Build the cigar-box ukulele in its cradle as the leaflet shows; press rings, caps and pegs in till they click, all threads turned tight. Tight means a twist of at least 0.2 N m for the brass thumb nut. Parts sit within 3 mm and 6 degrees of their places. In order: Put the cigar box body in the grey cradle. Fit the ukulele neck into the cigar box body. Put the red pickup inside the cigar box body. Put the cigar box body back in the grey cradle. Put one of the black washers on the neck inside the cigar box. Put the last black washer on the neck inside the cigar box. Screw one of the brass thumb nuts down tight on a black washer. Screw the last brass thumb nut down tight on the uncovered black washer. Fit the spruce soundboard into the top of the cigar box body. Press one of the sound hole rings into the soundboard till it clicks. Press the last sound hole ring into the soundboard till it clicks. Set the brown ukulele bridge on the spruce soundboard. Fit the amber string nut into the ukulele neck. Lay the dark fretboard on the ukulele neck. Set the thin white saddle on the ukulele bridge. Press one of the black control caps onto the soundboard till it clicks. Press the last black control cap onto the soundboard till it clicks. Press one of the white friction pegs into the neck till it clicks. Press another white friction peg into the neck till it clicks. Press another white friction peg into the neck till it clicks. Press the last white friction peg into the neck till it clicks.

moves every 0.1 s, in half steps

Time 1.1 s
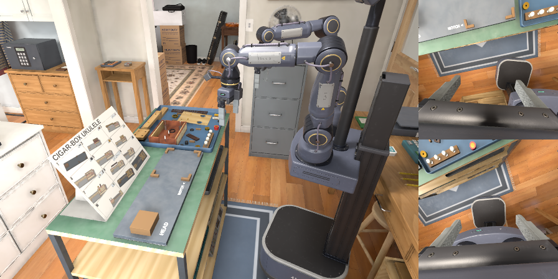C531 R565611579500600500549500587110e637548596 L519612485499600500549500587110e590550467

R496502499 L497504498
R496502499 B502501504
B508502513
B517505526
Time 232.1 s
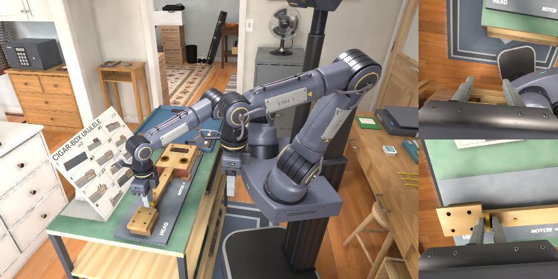C531 R445667431500600500522500597016e502595481 L515621398500600500516500599058e586548419

R496474502
R500464524
R507466562
R514478598e546404535
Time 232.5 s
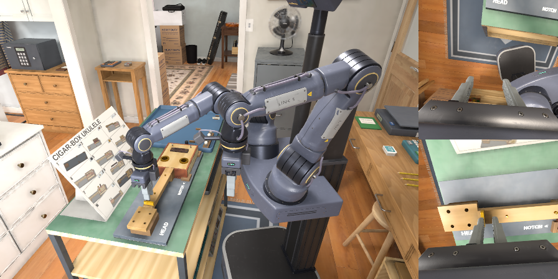C531 R446660439499600500522500597016e506582487 L515621397500600500516500599058e586548419

R517486620e548404546
R519494629500498500497e543414553
R519498629e538426557
R516500632501500498500e536434560
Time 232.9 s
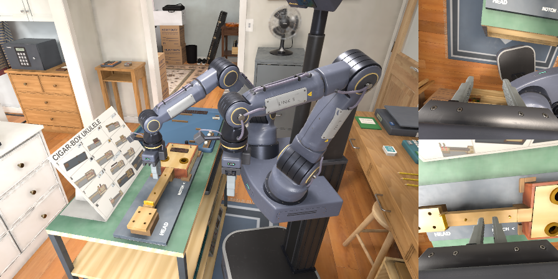C531 R449658462499600500521501598013e510569497 L515621398500600500516500599058e586548419

R516502629e531444559
R518502633501500498500e534448563
R518502630e534452563
R518502630e534458563
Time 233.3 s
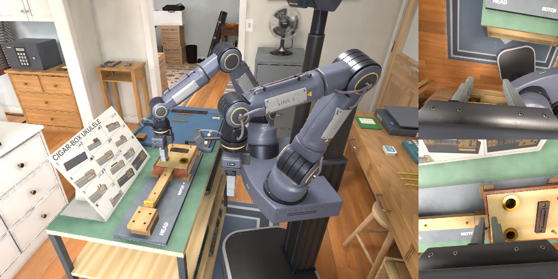C531 R453658489499600500521500598013e513560512 L515621398500600500516500599058e586548419

R516504632501500498503e534462563
R517504628501498498497e535468562
R517504628
R518504630
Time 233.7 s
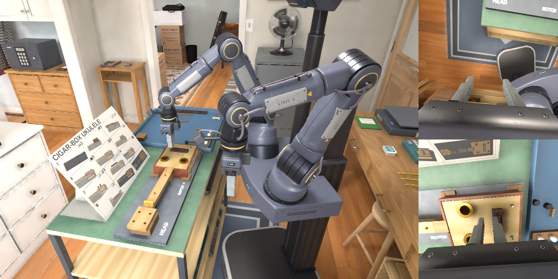C531 R457658519500600500521500598016e517554530 L515621398500600500516500599058e586548419

R516504629
R516504632
R518504630
R515504626
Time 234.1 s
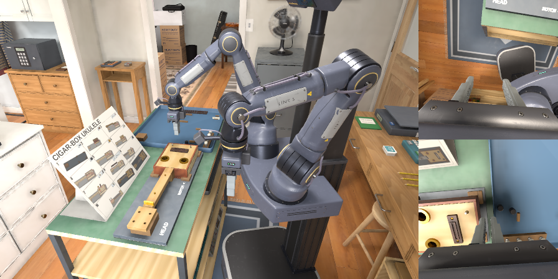C531 R461658543500600500521500598010e518553540 L515621398500600500516500599058e586548419

R514504628500500500500
R516506632500500500503
R516506632500498500503
R514506628501498498503
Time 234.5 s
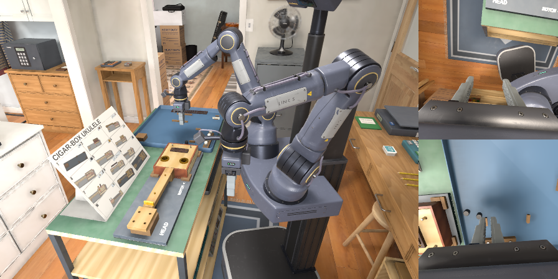C531 R465658570499600499520501598010e519554551 L515621398500600500516500599058e585548419

R514506628501500498503e515500530
R515508631501500498494e510504531
R518510630e507506535
R516512632502500501500e505510538
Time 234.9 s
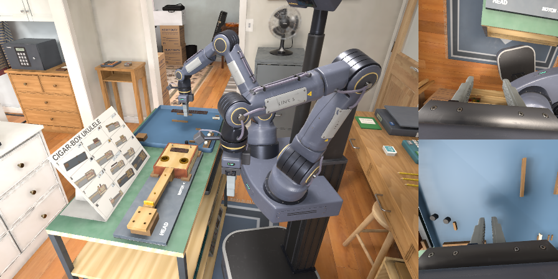C531 R469660600500600499520501598013e513560562 L515621398500600500516500599058e585548419

R518514630
R516514632
R516516629500500500495
R515522631
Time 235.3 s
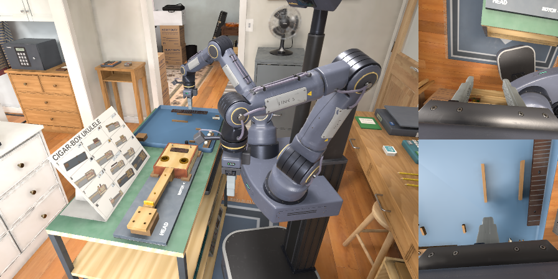C531 R472662624500600499519501598000e509568572 L515621398500600500516500599058e585548419

R516528632
R515534624
R513542613503498500500
R507546583
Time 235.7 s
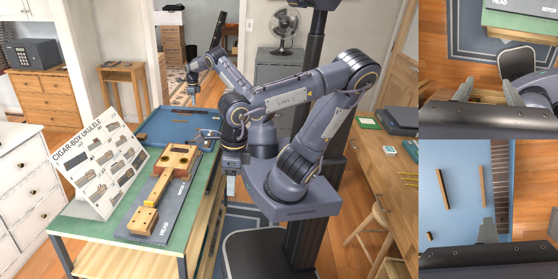C531 R476668649500600499519501598000e505583587 L515621398500600500516500599058e585548419

R503544551502500501500
R498532523
R497518510
hold
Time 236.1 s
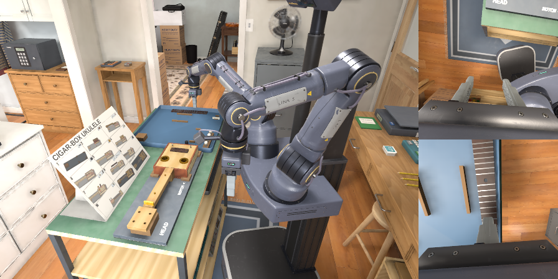C531 R477674655500600500519500598000e505590592 L515621398500600500516500599058e585548419

hold
hold
R485510507
R473518510
R462528512
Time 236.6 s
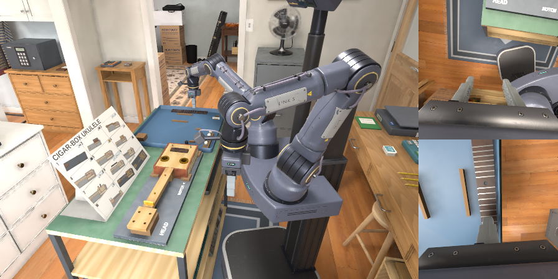C531 R474676655500600500519500598000e504593592 L515621397500600500516500599058e585548419

R457530511
R461528509
R469522510
R481520509
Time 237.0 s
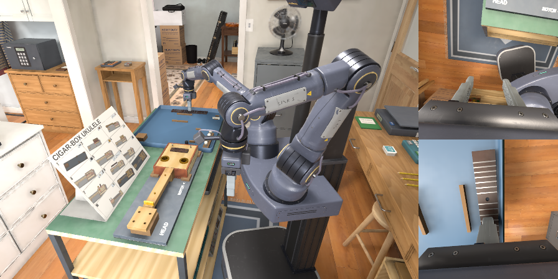C531 R467681656500600500519500598000e501600594 L515621398500600500516500599058e585548419

R491518506501500498500
R496514502
R496508495
R497510490
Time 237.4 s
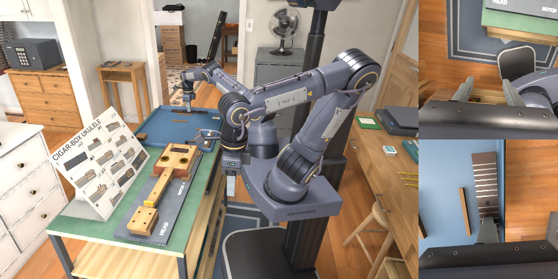C531 R467682656500600501519499598000e500601594 L515621398500600500516500599058e585548419

R497510490
R497510490
R497510488
R497510490
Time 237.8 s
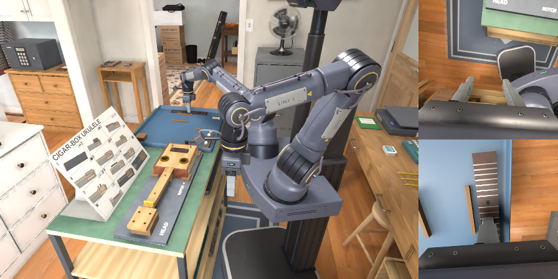C531 R467682653500600501519499598000e500598592 L515621398500600500516500599058e585548419

R495508489
R497502493
R498496499498500499512e507460480
R508488503e511454481
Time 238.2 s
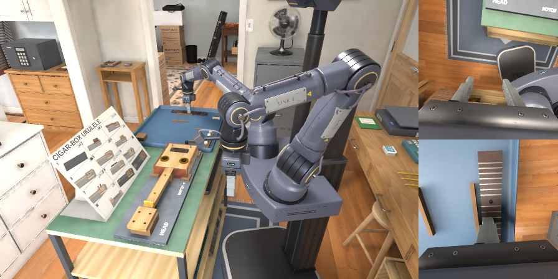C531 R467681651500600500519500598000e500596590 L515621398500600500516500599058e585548419

R518484503500500500535e518444481
R530478502e526434481
R538476502500500500535
R535478503
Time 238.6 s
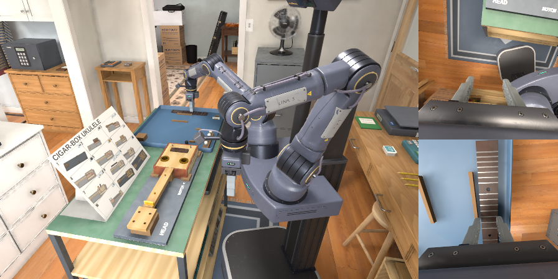C531 R473677651500600501519499598039e503590589 L515621398500600500516500599058e585548419

R525486503
R510494503
hold
R497504505
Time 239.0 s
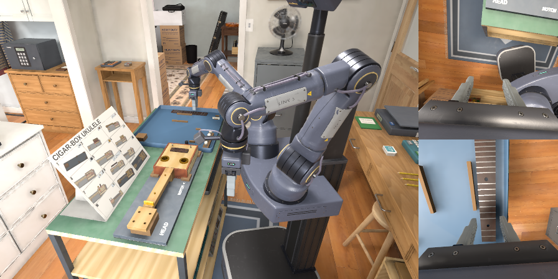C531 R477674651500600500519500598046e505586588 L515621398500600500516500599058e585548419

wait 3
R495504507
hold
hold
R497502505
hold
hold
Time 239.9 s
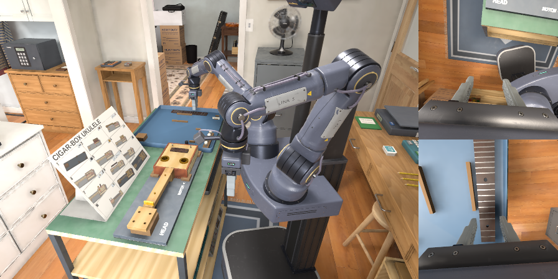C531 R477674651500600500519500598046e504587589 L515621398500600500516500599058e585548419

R497524505500506500505
R496542502500510500500
R496548502498508499500
R496538502
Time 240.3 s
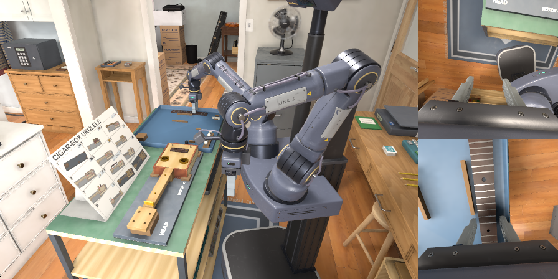C531 R477680651500600500524500597051e503590590 L515621398500600500516500599058e585548419

R498526503500502500500
hold
hold
R497502505500500500460
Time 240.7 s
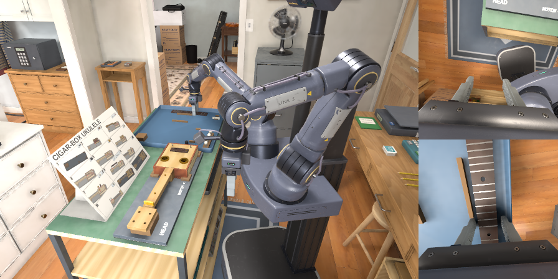C531 R477683651500600500524500597051e503591590 L515621398500600500516500599058e585548419

R497504505500500500460
R497504505500500500460
R497504505500500500460
R497504505500500500490
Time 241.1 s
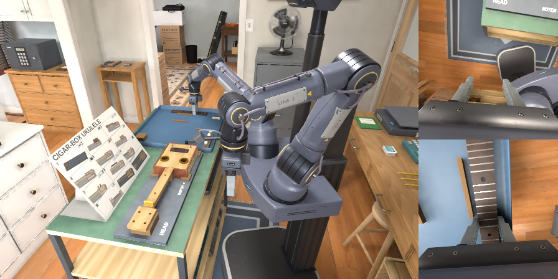C531 R477683651500600500524500597037e503591590 L515621398500600500516500599058e585548419

R497504505500500500490
R497504505500500500490
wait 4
R496486502
R494464498500502500500
R491440474500508500500
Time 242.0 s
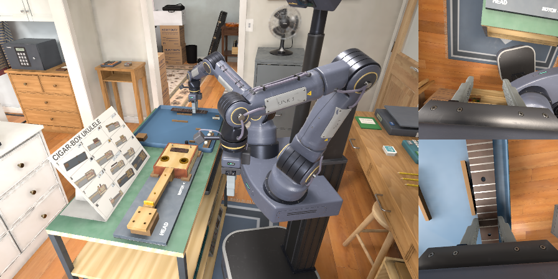C531 R477678650499600500526500597037e504589589 L515621398500600500516500599058e585548419

R487432446498512499500
R483434417498518499500
R480448397500524497500e528400409
R480462387501526498500e533408408
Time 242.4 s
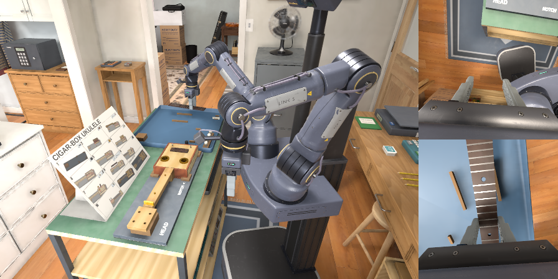C531 R474665631500600501539500592037e506573576 L515621397500600500516500599058e585548419

R479472382498528499500e543416413
R478478379498528499500
R477484378498528499500
R478488379498528499500
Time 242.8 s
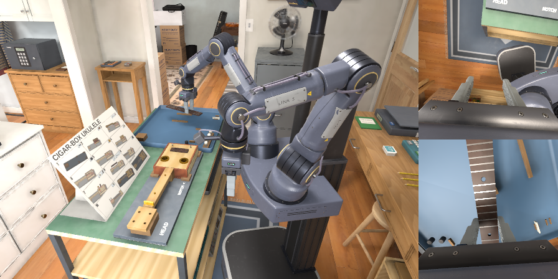C531 R471660605500600500557500582037e511561561 L515621397500600500516500599058e585548419

R477492381498528499500
R477492378500528500500
R477494378500528500500
R475498379500528500500e544468435
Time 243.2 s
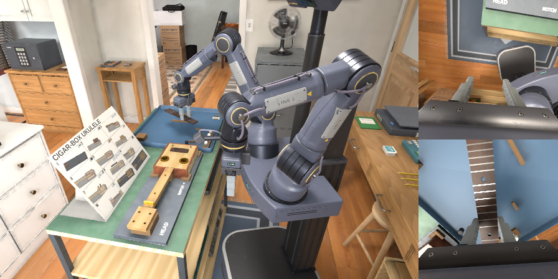C531 R467658578500600500573500569037e516555549 L515621397500600500516500599058e585548419

R475500379498528499500e538474433
R477500378498528499500e536478432
R478500376498528499500
R477502378500528500500
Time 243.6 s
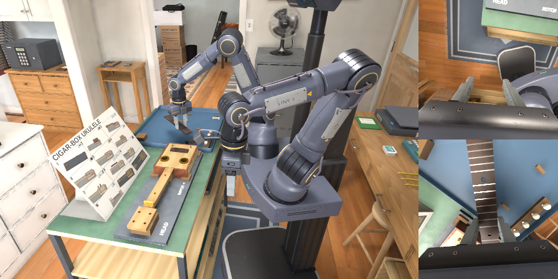C531 R464657552500600500585500552037e518553535 L515621397500600500516500599058e585548419

R476504382500528500500
R477504381499526502500
R478504383499526502500
R478504386500526500500
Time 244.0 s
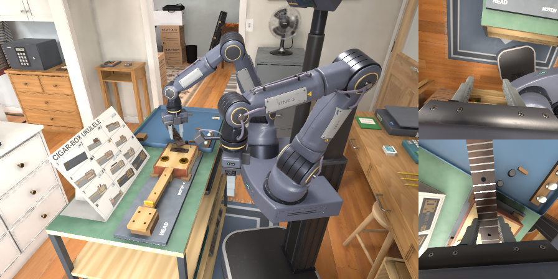C531 R460657527500600500594500535037e519554520 L515621398500600500516500599058e586548419

R479504389498526499500
R479506389498524499500
R480506390500524500500
R478506393500524500500
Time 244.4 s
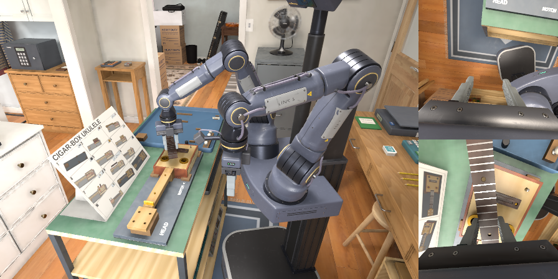C531 R457657503500600501599500517037e519559506 L515621398500600500516500599058e586548419

R479506394499524502500e526522425
R480506400497522500500e526526430
R483506400498522499500e525528434
R483508407500522500500
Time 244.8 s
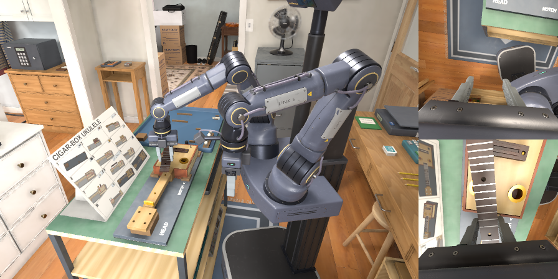C531 R454658482501600500600499500037e520566493 L515621397500600500516500599058e586548419

R483510407500520500500
R482510408500520500500
R483510414500520500500
R484514420497518500500
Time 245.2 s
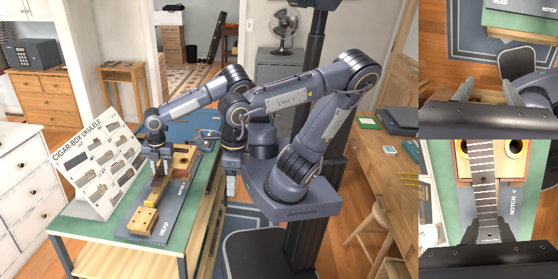C531 R451659462500600501599500485037e519574483 L515621397500600500516500599058e586548419

R485518425497516500500
R488522445500512500500
R492524467500508500500
R496518485
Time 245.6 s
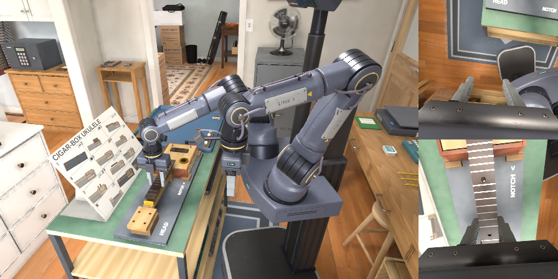C531 R450664452500600500597500478037e517582478 L515621397500600500516500599058e586548419

R497508498
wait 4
R497502500
hold
hold
R497504500
hold
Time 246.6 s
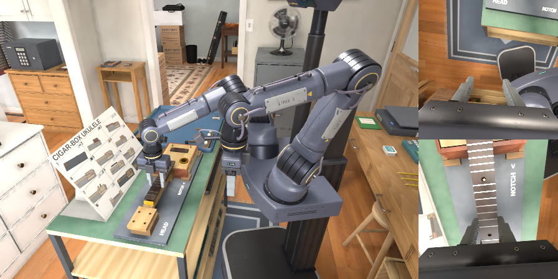C531 R449664451500600500597500478037e517582478 L515621398500600500516500599058e586548419

hold
hold
R499506502500502500500
R499508502
R497510500500502500500
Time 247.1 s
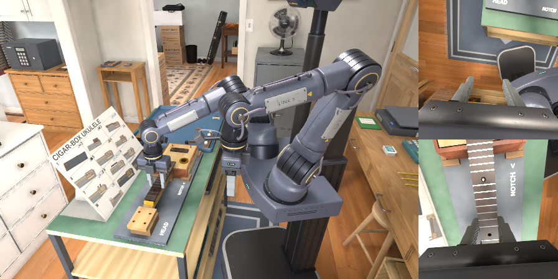C531 R450665451500600500597500477037e517582477 L515621398500600500516500599058e586548419

R496510502
R496510502
R498508503
R499508502
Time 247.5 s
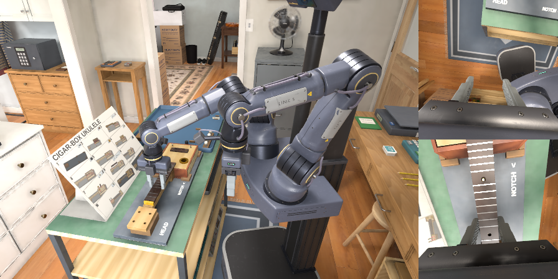C531 R450666451500600500597500476037e516583477 L515621398500600500516500599058e586548419

R497508500
R497510500
R497512500
R499510502
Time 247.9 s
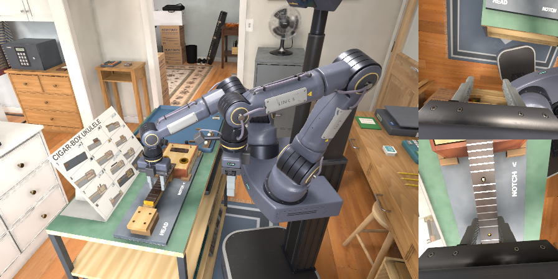C531 R449667451500600500597500477037e516583477 L515621398500600500516500599058e586548419

R499508502
hold
R498502503
R499502502
hold
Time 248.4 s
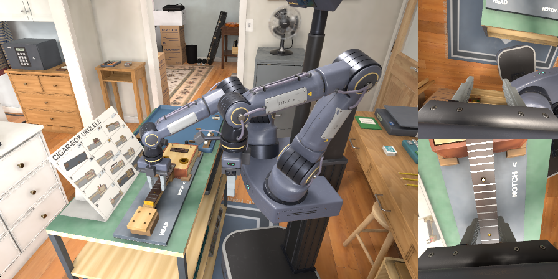C531 R450667451500600500597500477037e516583477 L515621398500600500516500599058e586548419

hold
hold
hold
R497504500500500500510
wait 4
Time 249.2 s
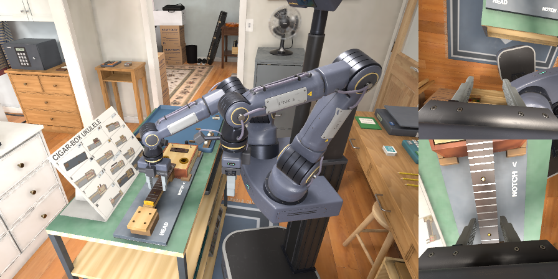C531 R450667451500600500597500477047e516583477 L515621398500600500516500599058e586548419

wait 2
R498492503
R499476502
R497454500
R496438502
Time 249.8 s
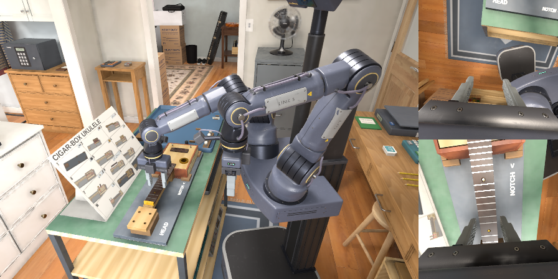C531 R450660451500600500597500477047e518580479 L515621398500600500516500599058e586548419

R498438503
R499452502
R497474500
hold
